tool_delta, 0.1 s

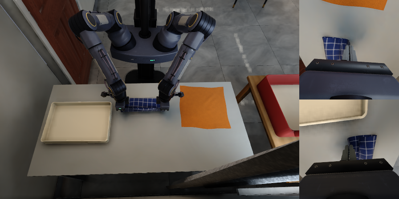R -148 928 452, 0 100 -2, 1 2 100, 2. L 92 927 453, 0 100 -3, 0 -3 -100, 2. Base. Camera 986, 1 88 48, 100 -1 0

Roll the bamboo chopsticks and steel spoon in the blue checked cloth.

R502539478506500500498 L500461479495501500498 B500500500
